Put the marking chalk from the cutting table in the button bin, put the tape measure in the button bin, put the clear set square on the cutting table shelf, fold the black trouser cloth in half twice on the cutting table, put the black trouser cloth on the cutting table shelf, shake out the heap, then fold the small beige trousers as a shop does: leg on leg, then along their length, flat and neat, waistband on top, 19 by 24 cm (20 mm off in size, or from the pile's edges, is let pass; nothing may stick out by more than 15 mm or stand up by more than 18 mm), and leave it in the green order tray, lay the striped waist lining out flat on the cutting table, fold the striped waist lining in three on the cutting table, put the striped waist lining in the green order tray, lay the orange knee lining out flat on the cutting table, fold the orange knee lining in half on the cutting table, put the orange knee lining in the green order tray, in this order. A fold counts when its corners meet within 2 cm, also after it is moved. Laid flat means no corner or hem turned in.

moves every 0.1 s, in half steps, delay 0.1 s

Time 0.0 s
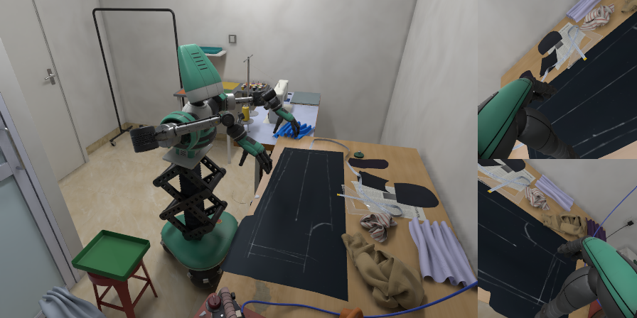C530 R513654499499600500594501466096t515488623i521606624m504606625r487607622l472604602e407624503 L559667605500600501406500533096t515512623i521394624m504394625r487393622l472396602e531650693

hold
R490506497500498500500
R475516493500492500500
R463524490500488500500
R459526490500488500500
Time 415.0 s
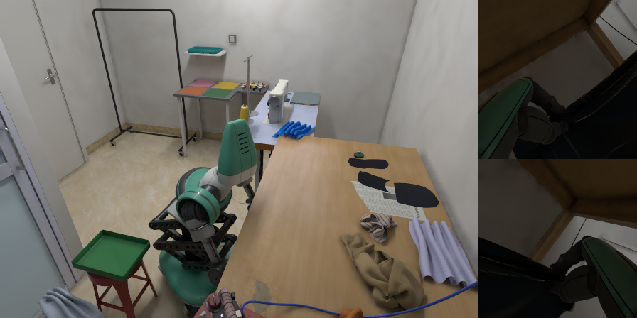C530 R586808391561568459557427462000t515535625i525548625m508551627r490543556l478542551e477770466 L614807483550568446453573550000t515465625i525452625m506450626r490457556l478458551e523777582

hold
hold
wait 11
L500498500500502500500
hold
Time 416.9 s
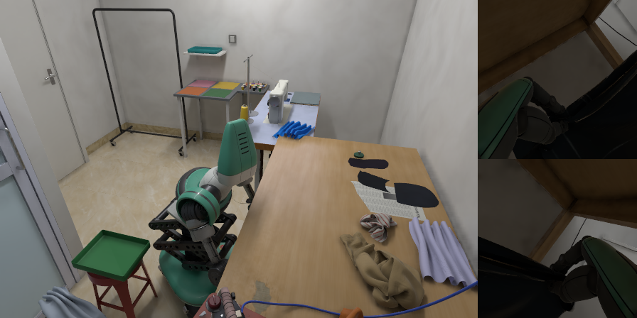C530 R586808391561568459557427462000t515535625i525548625m508551627r490543556l478542551e477770466 L614807483550568446454573550000t515465625i525452625m506450626r490457556l478458551e523777582

R483530506 L483532506502500502500e463508476
R479530506502500504500 L477534508502498502500e469508491
R473526509502498504500 L473524509504498504500e477510508
R471524509502498504500 L469524511504498504500e482510518
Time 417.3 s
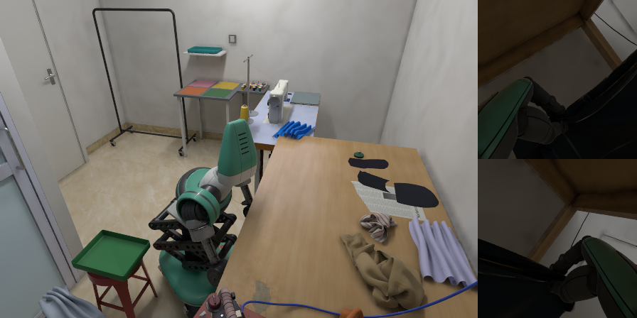C530 R582815392560570460558428461000t515535625i525548625m508551627r490543556l478542551e475772467 L611814484549570447452572551000t515465625i525452625m506450626r490457556l478458551e516779578

R471526509502496504500 L469526511504498504500e484510520
R471524507503496506500 L473526509504498504500e488510519
R471530509503496506500 L473528509504500504500e490510517
R473528509502496504500 L473530509502500504500e490508517
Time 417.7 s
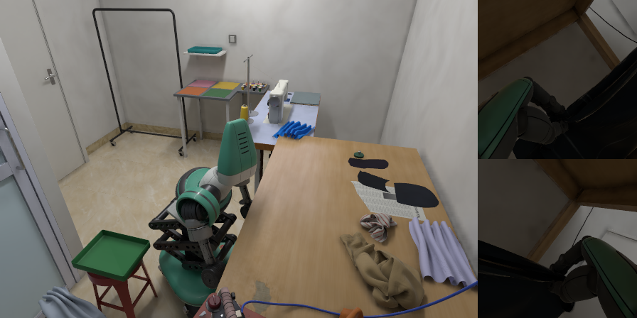C530 R577820394558572462560430461000t515535625i525548625m508551627r490543556l478542551e468774466 L605819486548572450450569552000t515465625i525452625m506450626r490457556l478458551e513781582

R475526509502496504500 L473528509502500504500e490506515
R473528507503496506500 L473528509504500504500e494504519
R473528507503496506500 L473528509504500504500e498504518
R473530509505496506500 L473528509504500504500e500504520
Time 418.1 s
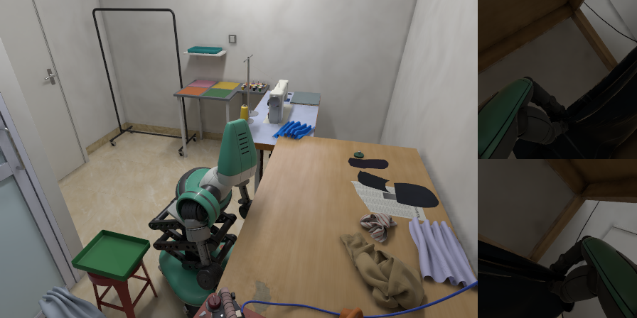C530 R571826396557575465564433461000t515535625i525548625m508551627r490543556l478542551e463775465 L599825488546575452448566554000t515465625i525452625m506450626r490457556l478458551e511782585

R475528509 L473528509504500504500e502504520
R475528509502496504500 L475530509505500506500e504502520
R473530509503496506500 L473530509e506502519
R473528507502496504500 L473530509502500502500e508502521
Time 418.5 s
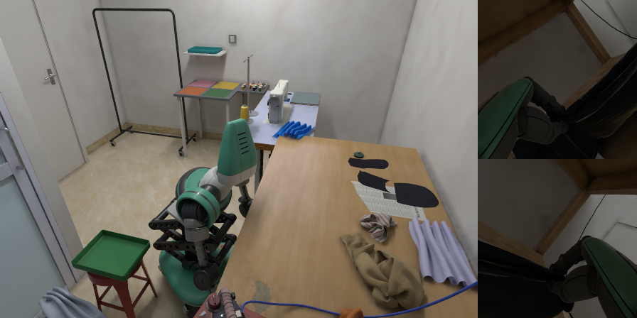C530 R564834398555578469568437462000t515535625i525548625m508551627r490543556l478542551e459775465 L593832490543578455446562556000t515465625i525452625m506450626r490457556l478458551e511783589

R475530509500496502500 L473530509
R475532509500496500500 L475532509500498502500
R475530509500496500500 L475532509
R473530509500496502500 L475530509
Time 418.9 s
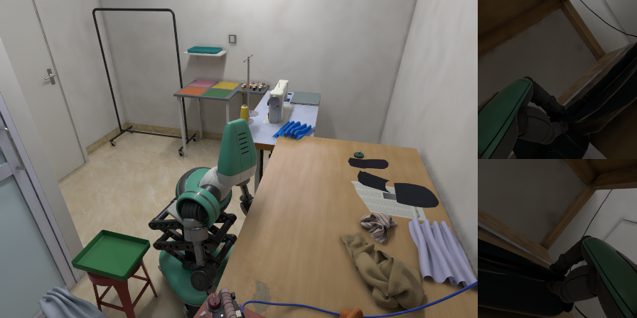C530 R559839400554579471570439463000t515535625i525548625m508551627r490543556l478542551e457776464 L588838492543579456445561557000t515465625i525452625m506450626r490457556l478458551e512783593

R475530509500496502500 L475530509502500500500
R475532509502496500500 L475532509502498502500
R475530509502494500500 L473530509
R475530507 L473530509
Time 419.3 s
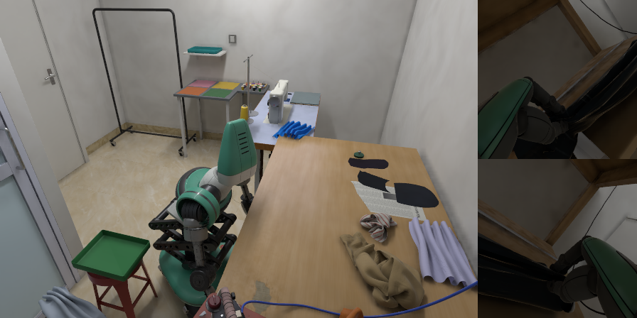C530 R553847402555579473571439465000t515535625i525548625m508551627r490543556l478542551e456776465 L582846494543580457444561556000t515465625i525452625m506450626r490457556l478458551e513783595

R475528507500496502500 L475530509
R481524508 L481524506500498500500
R485518506500498500500 L486516505
R492508503500498500500 L492508503
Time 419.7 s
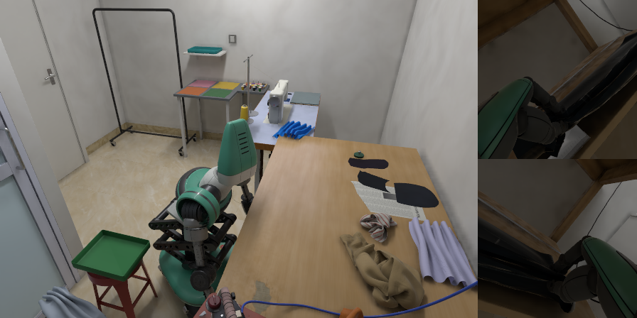C530 R548853404555580475573440467000t515535625i525548625m508551627r490543556l478542551e456776465 L577852496543580458443560556000t515465625i525452625m506450626r490457556l478458551e513783595

R498502500
hold
hold
hold
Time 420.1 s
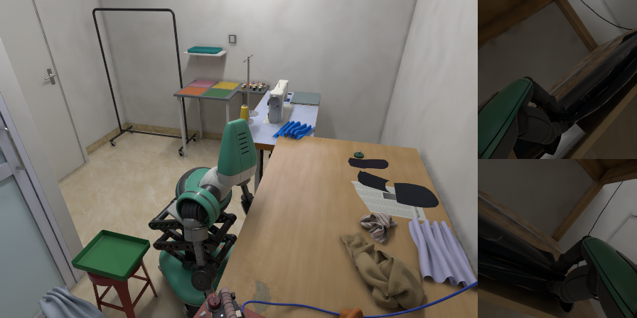C530 R547854404555580476573440467000t515535625i525548625m508551627r490543556l478542551e457776464 L576853496543580458443560555000t515465625i525452625m506450626r490457556l478458551e513783595

hold
hold
R500500500
L498500500
R500500500
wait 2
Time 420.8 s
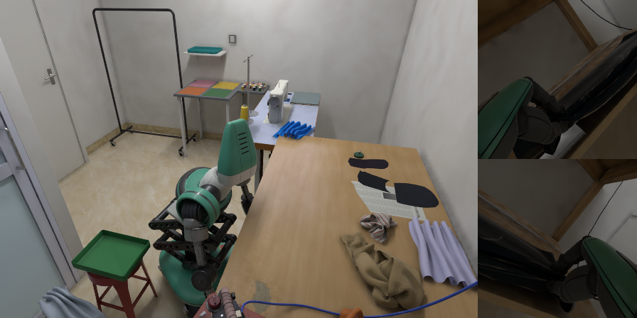C530 R547855404555580476573440467000t515535625i525548625m508551627r490543556l478542551e458776464 L576853496543580458443560555000t515465625i525452625m506450626r490457556l478458551e513783595

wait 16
R496498500t504533485i494486493m497484490 L496498502t504467485i494514493m498515491
R492496503t502520492i497496498m498494495r500499502l500499501 L494496505t502480492i498502499m499505495r500502502l501501502
R490494503t501501498i500510501m499510499r500498506l501498506 L493496507t500499498i499490500m500490499r500502506l501503504
R492494503t500491500i499517501m500516499r500498509l501498505 L492496505t500509500i501485501m500483500l501502507
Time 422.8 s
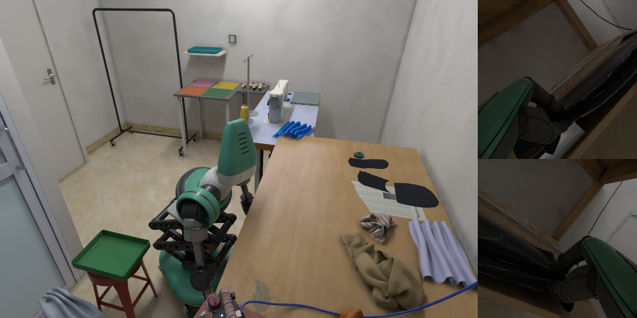C530 R546854404555580476573440467000t515536625i525550625m506552626r490542557l478541551e456776465 L575853497543580458443560555000t515464625i524448626m506449625r490458557l478459552e512784595

Rt500488500i500518499m500516499r500498507 L494498505t500512500i500484499m500483500r500501505
R498498500i499513500m500510500r500499505l500500502 Li500488499m500489500r500500502
Rt500496500i499505500m500503500r500500502 L500500500t500504500i500495499m500497500r500500502l500500502
Rm500499500l500500502 Li500499500r500500502
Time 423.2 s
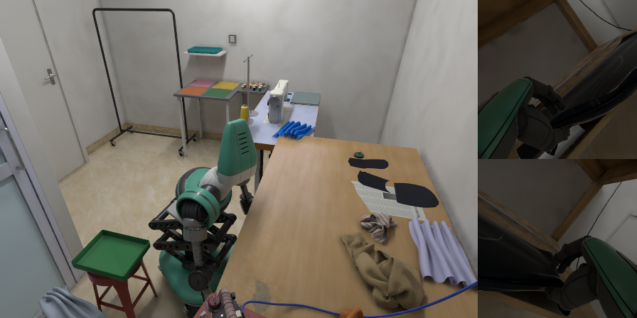C530 R545854405555580476573440467028t515526624i524568625m506569625r490540565l479540557e454776465 L574853497543580458443560556027t515474624i524432625m506431625r490460563l479461558e511784597

Ri500499500l500500502 Lt500499500
Rt500501500 Li500501500m500501500r500500502
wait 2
R490498503l501499501 L491498509
R477496508 L482496518502502502500
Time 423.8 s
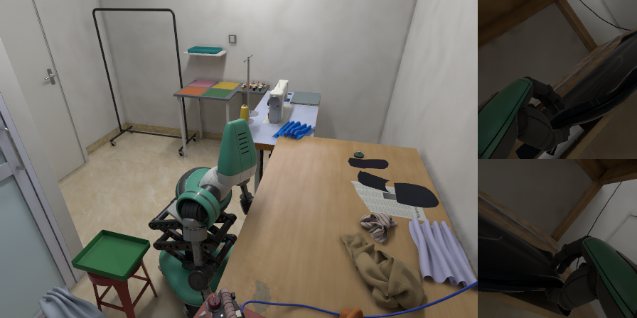C530 R545854405555580476573440467027t515526624i524568626m506567625r490540566l478540559e454776465 L574853497543580458443560556026t515474624i524432625m506433625r490460566l478461559e511784597

R461494514500500502500 L471496529502506502500
R456490519 L465492534502508502500
R458486523500498504500 L468488540502506502500
R468476523503496506500 L476480541502504504500
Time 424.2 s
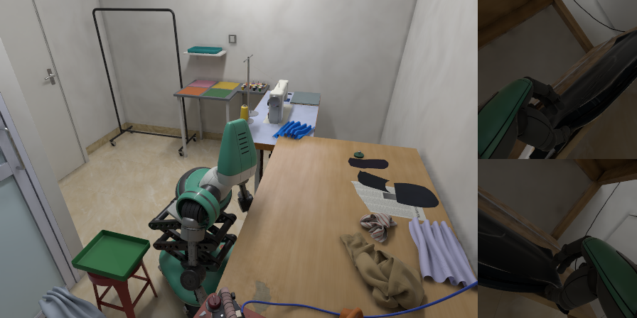C530 R538853408554580476574441467026t515526624i524568626m506567625r490540566l479539560e443777467 L568852503541581458444559558026t515474624i524432625m506433625r490460566l478461559e507785605

R479466526503494506500 L484472540505504506500
R487462528503492508500 L492464541507504505500e450498539
R491460527503492510500 L496458541507504505500
R495458527505492510500 L498458540507504505500
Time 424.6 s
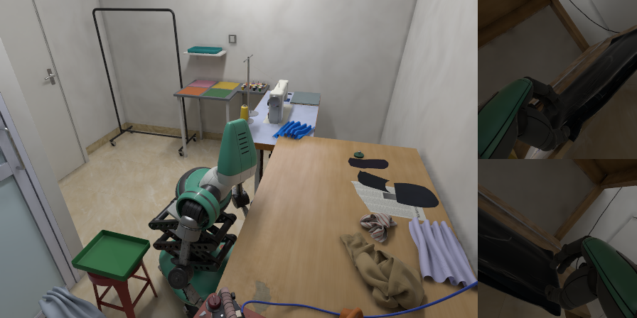C530 R533847413551583479578445469026t515526624i524568626m506567625r490540566l479539560e430774466 L565847511536584459444555562026t515474624i524432625m506433625r490460566l478461559e497785614

R501456526505490508500 L502460536507502507500
R507454525503490508500 L509458531509502507500
R511454525503490508500 L515456529509502507500
R515454525503490510500 L521456526509500507500
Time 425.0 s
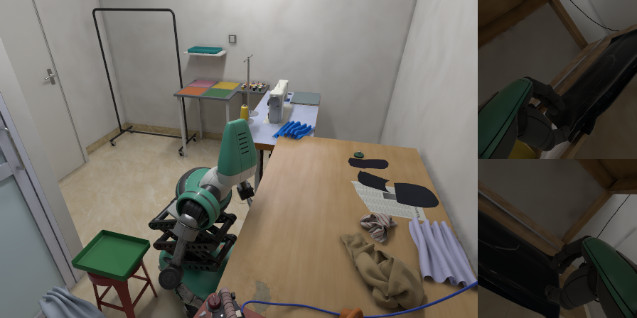C530 R533838419547587485583451473026t515526624i524568626m506567625r490540566l479539560e422767459 L565838519532587463443549566026t515474624i524433625m506433625r490460566l478461559e508780629

R517454524503490510500 L521456526507500509500
R516452522503490508500 L523454526507500509500
R516454522503490508500 L523454526509500507500
R517454524503490508500 L523454524509500507500
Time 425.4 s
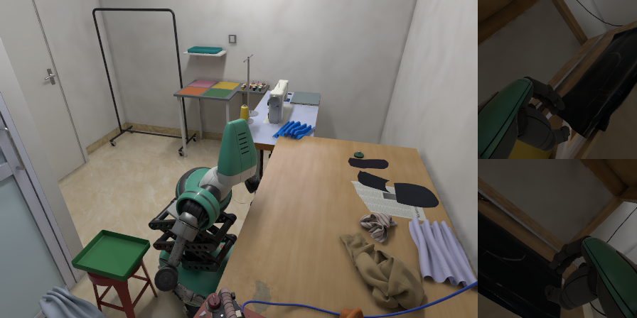C530 R536828424542590489588457478026t515526624i524568626m506567625r490540566l479539560e421758450 L569829525527591469440541569026t515474624i524433625m506433625r490460566l478461559e521772636

R517452524501490510500 L523454524509500507500
R516454522501492510500 L521454524507500507500
R514462519503494506500 L518462520507500505500
R507474513502494504500 L514472515504500504500
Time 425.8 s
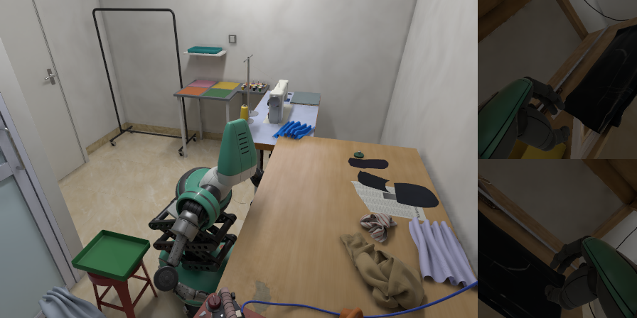C530 R539819429536593493592463483026t515526624i524568626m506567625r490540566l479539560e423747441 L574819531522594474438534571026t515474624i524433625m506433625r490460566l478461559e529763642

R503486508 L507486507
hold
hold
R500498500
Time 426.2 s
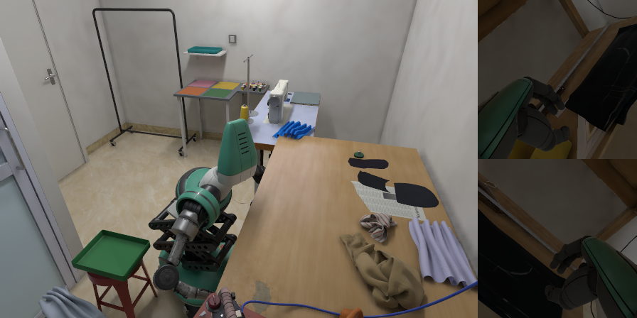C530 R540816431534594494593465485026t515526624i524568626m506567625r490540566l479539560e424743439 L575816533521595476438531572026t515474624i524433625m506433625r490460566l478461559e532760643

R500496502 L498496502
R493490513499502494500 L491488509496498496500
R485480528499502488500 L482480518491494491500e476494525
R473468545496504480500 L471470527486490483500
R465458554493506475500 L464460536482488478500
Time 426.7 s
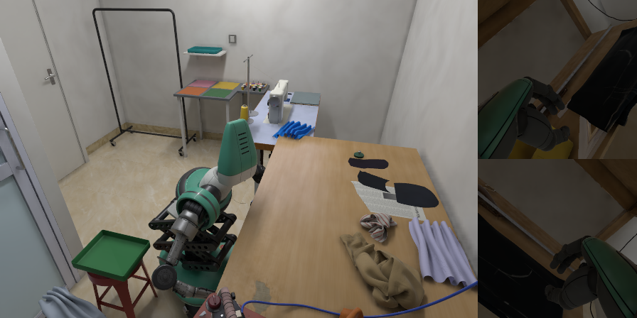C530 R539814433537593494592463485026t515526624i524568626m506567625r490540566l479539560e421746442 L574814534522594475437534570026t515474624i524433625m506433625r490460566l478461559e529759646

R460458557493508471500 L458456539479486476500
R460456557493508471500 L458454539477486476500
R462456558493508471500 L460456540477486476500e434488537
R464456558495508472500 L462458538480486478500e443482532
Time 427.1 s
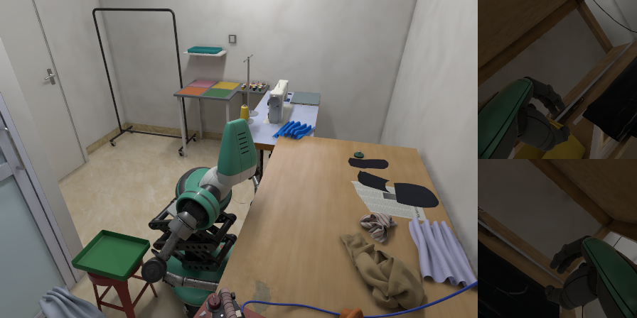C530 R532804446555583488581444483026t515526624i524568626m506567625r490540566l479539560e405758463 L566804542541584464439555557026t515474624i524433625m506433625r490460566l478461559e515758655

R471466547495506476500 L467466530484488482500e456486523
R479474534496504482500 L476474523486492485500e469488513
R490488519497502490500 L487488511493494491500e485496508
L496494504498498496500e496500500
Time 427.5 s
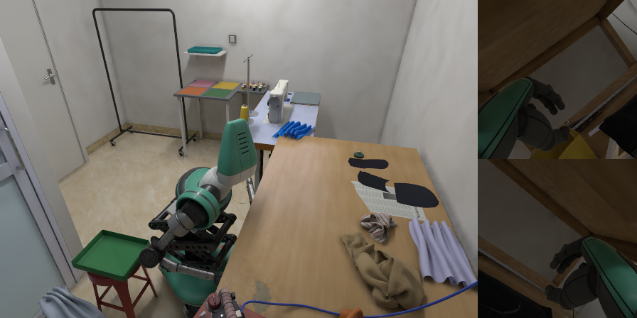C530 R527796456567572482569430482026t515526624i524568626m506567625r490540566l479539560e397763487 L560796548555572457443569544026t515474624i524433625m506433625r490460566l478461559e506755661

hold
hold
L500500500
Le469510495
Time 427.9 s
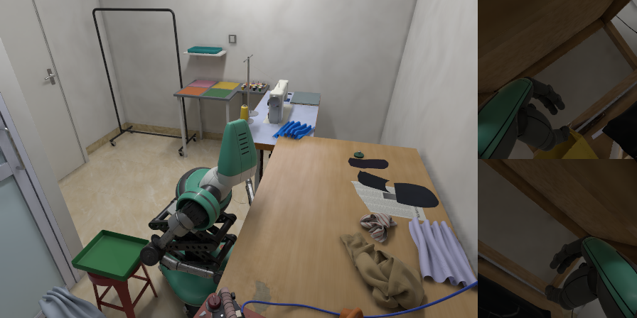C530 R526796457569570482568429482026t515526624i524568626m506567625r490540566l479539560e396764489 L559795549556571457444571543026t515474624i524433625m506433625r490460566l478461559e505755661

Le439522490
Le422526484
Le419526478
Le414524471
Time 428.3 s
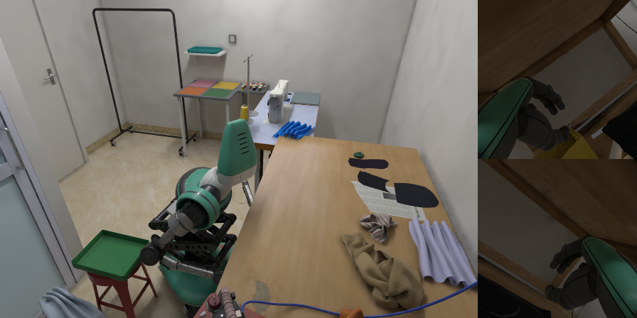C530 R526796457569570482568429482026t515526624i524568626m506567625r490540566l479539560e397764489 L559796549556571457444571543026t515474624i524433625m506433625r490460566l478461559e495758660

L500500502500498500500e414524465
Le417522458
Le423518454
Le437512458
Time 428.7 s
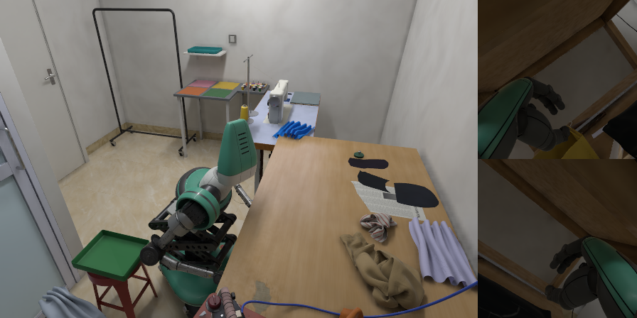C530 R526796457569570482568429482026t515526624i524568626m506567625r490540566l479539560e397764489 L559796549556571457443571543026t515474624i524433625m506433625r490460566l478461559e477763653

hold
hold
hold
hold
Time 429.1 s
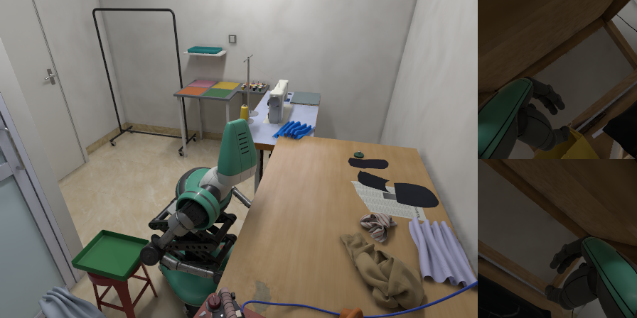C530 R526796457569570482568429482026t515526624i524568626m506567625r490540566l479539560e397764489 L559796549556571457443571543026t515474624i524433625m506433625r490460566l478461559e469765648

B495503500
B487509501
B477516503
B468522504
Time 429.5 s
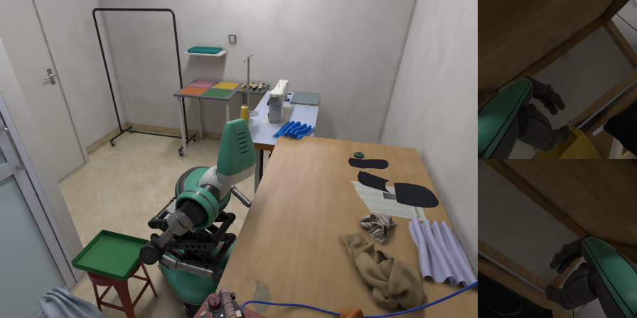C530 R525796460568571482568429482026t515526624i524568626m506567625r490540566l479539560e395764491 L557796552556571458443570543026t515474624i524433625m506433625r490460566l478461559e468765650

B460527504
B454530504
B450533505
B447535506
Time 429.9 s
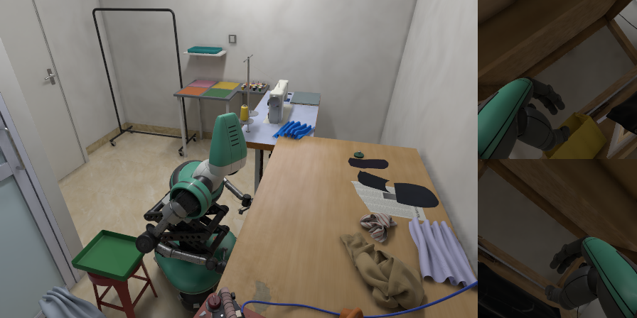C530 R515796479569571483568429483026t515526624i524568626m506567625r490540566l479539560e386764507 L546796572557571458443571542026t515474624i524433625m506433625r490460566l478461559e457765667

B446536506
B447536505
B449534505
B453531505
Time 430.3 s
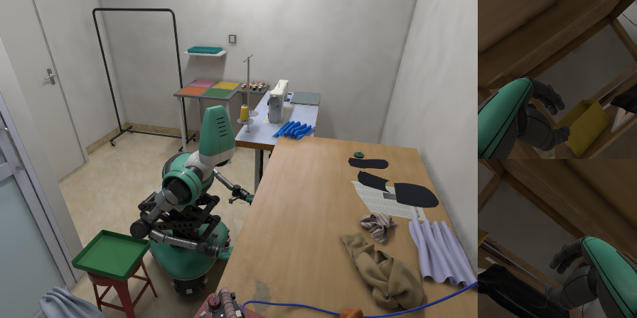C530 R501795504569570484569429484026t515526624i524568626m506567625r490540566l479539560e372764530 L531796597558571459442571541026t515474624i524433625m506433625r490460566l478461559e440765690

B460527504
B468522503
B476516503
B485510502
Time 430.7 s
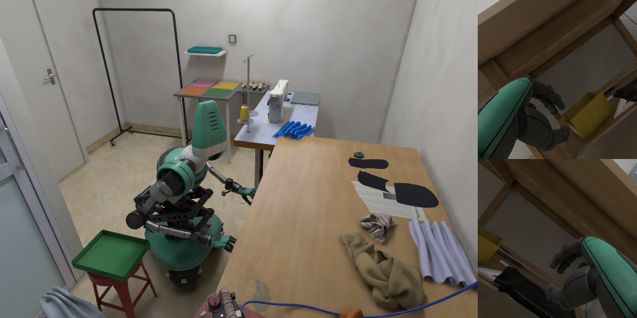C530 R492795522569570484569429485026t515526624i524568626m506567625r490540566l479539560e362764547 L521796615558571460442571540026t515474624i524433625m506433625r490460566l478461559e428765708

hold
hold
B500500500
R500494500 L500494500e493498495
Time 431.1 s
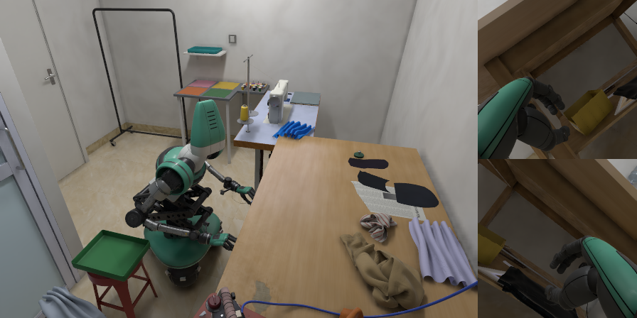C530 R491796524569570485569429485026t515526624i524568626m506567625r490540566l479539560e359764550 L519796618558571460442571540026t515474624i524433625m506433625r490460566l478461559e425765712

R500480502e500490500 L500482502e478492482
R500470500500500498500e500480502 L500470500500500498500e471484475
R500462498e500468502 L500460498e473472475
R500452500e498458500 L500452500e480464480
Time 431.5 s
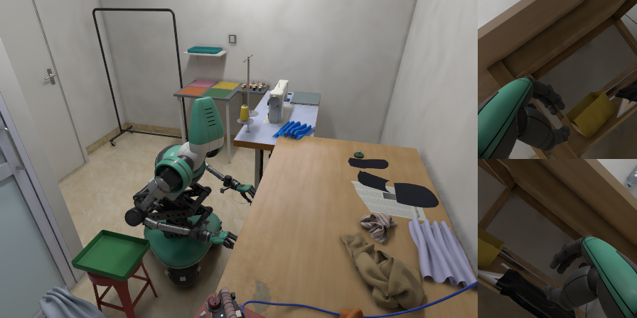C530 R491792524570570485568429485026t515526624i524568626m506567625r490540566l479539560e359761551 L519792618559570460442571540026t515474624i524433625m506433625r490460566l478461559e421763710

R500444500e498454496 L500444500498500498500e489458489
R500446500500500500500e498454496 L500446500e494458497
R500450500e498456498 L500450500e496458496
R500454500e498456498 L500456500e493458495
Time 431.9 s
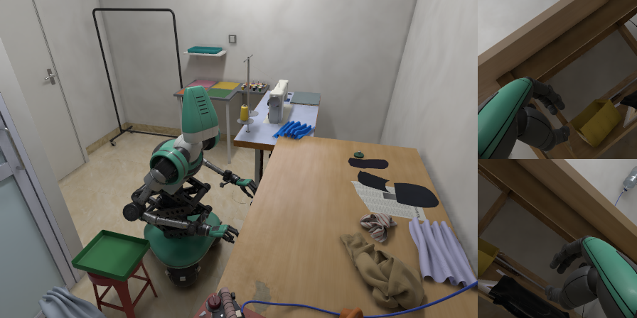C530 R491780524570569485568428485026t515526624i524568626m506567625r490540566l479539560e359752550 L519780618560569459443572539026t515474624i524433625m506433625r490460566l478461559e418755707

R500456500e500456500 L498458500e493458493
R500458500e500456500 L498456500e493458493
R498462500500500500500e500458502 L498460500e493458493
R498460500e500458502 L500460500e495460494
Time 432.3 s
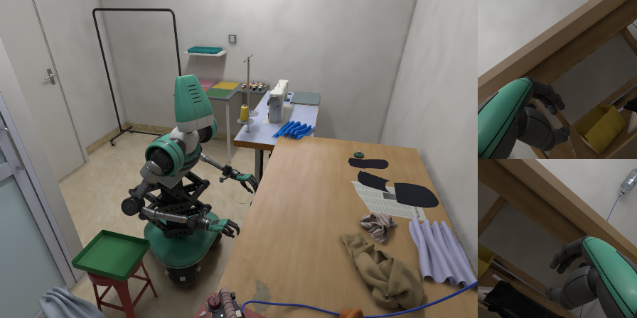C530 R491770524570569485568428486026t515526624i524568626m506567625r490540566l479539560e359743550 L519770618560569459443572539026t515474624i524433625m506433625r490460566l478461559e417746706

R500458500e500458500 L500460500e498460496
R500460500e500458500 L500462500e495460494
R498464500e500458500 L500462500e495460494
R498462500e500458500 L498462500e496460496
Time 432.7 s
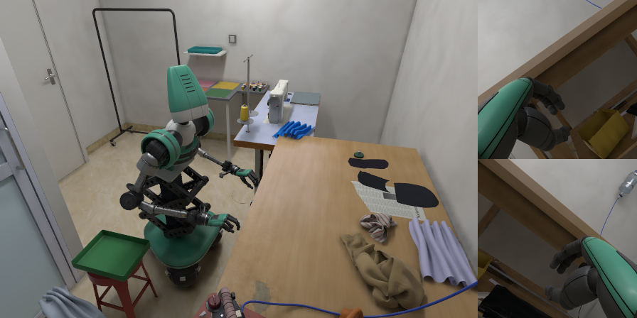C530 R491761524570569484568428486026t515526624i524568626m506567625r490540566l479539560e359734550 L519761617559569459443572539026t515474624i524433625m506433625r490460566l478461559e415737704

R500462500e500458500 L498462500e496460496
R500462500e502458502 L500462500500500502500e495460494
R500462500e500458502 L500460500e498458496
R498460500500500502500e500458500 L500460502e498458496
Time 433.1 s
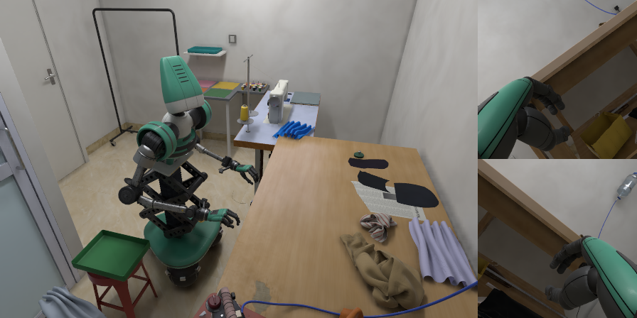C530 R491753524570569484568428486026t515526624i524568626m506567625r490540566l479539560e359725551 L519753618559570459443572539026t515474624i524433625m506433625r490460566l478461559e414729703

R498462502e500458500 L498464502e495460494
R500470502e502460502 L498470500502500502500e493462491
R500482500e504466504 L498480500e493466489
Le495482490
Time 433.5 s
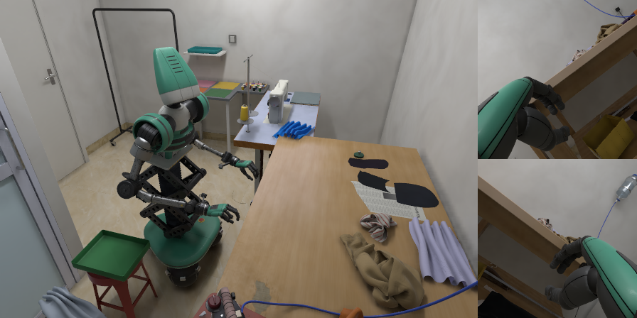C530 R491746524570570485568428486026t515526624i524568626m506567625r490540566l479539560e359716551 L519746618558570460442571540026t515474624i524433625m506433625r490460566l478461559e413720702

L500500500
R500500500500500502500
hold
hold
